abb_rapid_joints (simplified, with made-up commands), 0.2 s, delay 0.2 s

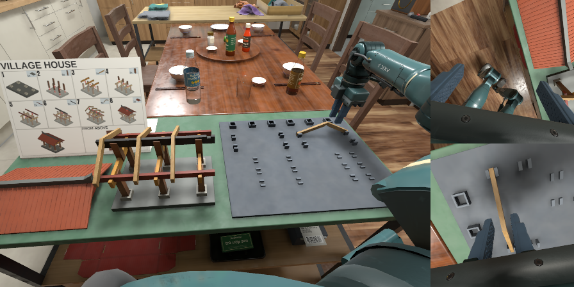R joints 78 68 -79 42 -92 87 -94, 440 -658 87, 0 1 -100, -93 37 1, 26. L joints 130 63 -112 107 -70 98 -103, 410 312 278, 1 1 -100, 58 -82 0, 110. Torso joints 315. Base. Head -26 43. Camera 104 -36 498, 66 -32 -68, -44 -90 0
T_ROB_R: MoveAbsJ [77.6,68.2,-78.8,42.3,-92.4,86.9,-94.3], v10, fine, tool0;
T_ROB_R: g_MoveTo 26.0;
T_ROB_L: MoveAbsJ [129.6,62.7,-111.7,106.7,-69.8,98.3,-102.7], v10, fine, tool0;
T_ROB_L: g_MoveTo 110.0;
Set_torso [315.1];
Set_base [0.0,0.0,0.0];
Set_head [-25.9,43.0];

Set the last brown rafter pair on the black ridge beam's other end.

T_ROB_R: MoveAbsJ [77.4,68.0,-78.7,41.5,-92.4,86.2,-95.0], v20, fine, tool0;
